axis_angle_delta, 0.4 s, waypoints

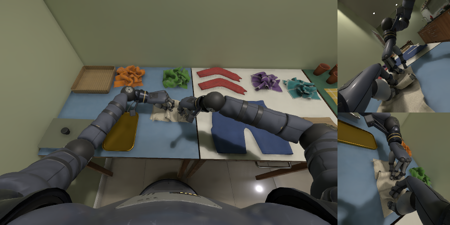R 484 -82 28, 0 0 -100, 74 67 -1, 14, tips 15 33 125, 24 62 125, 6 61 125, -10 40 66, -21 39 59. L 525 -10 23, 0 -57 -82, 0 82 -57, 0, tips 14 -35 125, 23 -47 125, 6 -52 126, -10 -42 56, -22 -42 51. Base. Head 0 57. Camera 120 0 616, 54 0 -84, 0 -100 0

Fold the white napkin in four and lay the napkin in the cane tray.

right position: 0.0 0.0 0.0; rotation: -0.25 0.08 0.96 0.1; gripper: 0.0; thumb: 0.0 0.8 0.0; index: 0.0 -0.8 0.0; middle: 0.0 -0.8 0.0; ring: 0.0 0.0 0.0; little: 0.0 0.0 0.0
left position: 0.0 0.0 -0.1; rotation: 0.17 0.91 0.38 0.1; thumb: 0.2 -1.6 -0.5; index: -0.2 0.5 -0.2; middle: 0.0 0.6 -0.3; ring: 0.0 0.0 0.0; little: 0.1 0.1 0.1
base: 0.0 0.0 0.0
